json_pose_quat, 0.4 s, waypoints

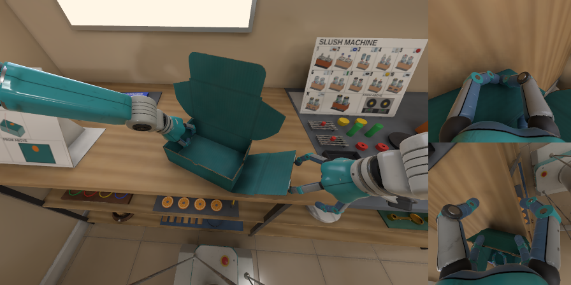R 323 -220 888, 34 15 -93, -38 92 1, 90, tips 0 -52 123, 51 0 123, 0 51 123, -52 0 123. L 522 134 827, 48 -30 -82, 86 38 36, 12, tips 0 7 118, 8 0 119, 0 -18 118, -20 0 120. Base. Head 4 49. Camera 152 4 1221, 65 4 -76, 7 -100 0
{"right": {"position": [0.323, -0.220, 0.888], "rotation": [0.184, -0.190, 0.964, 0.039], "gripper": 0.090, "thumb": [0.000, -0.052, 0.123], "index": [0.051, 0.000, 0.123], "middle": [0.000, 0.051, 0.123], "ring": [-0.052, 0.000, 0.123]}, "left": {"position": [0.522, 0.134, 0.827], "rotation": [0.296, 0.558, 0.775, 0.017], "gripper": 0.012, "thumb": [0.000, 0.007, 0.118], "index": [0.008, 0.000, 0.119], "middle": [0.000, -0.018, 0.118], "ring": [-0.020, 0.000, 0.120]}, "base": [0.000, 0.000, 0.000], "head": [0.067, 0.858]}

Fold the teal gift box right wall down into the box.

{"right": {"position": [0.353, -0.157, 0.921], "rotation": [0.193, -0.191, 0.961, 0.051], "index": [0.052, 0.000, 0.123], "middle": [0.000, 0.052, 0.123]}, "left": {"position": [0.522, 0.133, 0.821], "rotation": [0.306, 0.560, 0.770, 0.017], "gripper": 0.001, "thumb": [0.000, -0.003, 0.112], "index": [0.002, 0.000, 0.115], "middle": [0.000, -0.002, 0.108], "ring": [-0.018, 0.000, 0.120]}, "head": [0.069, 0.856]}
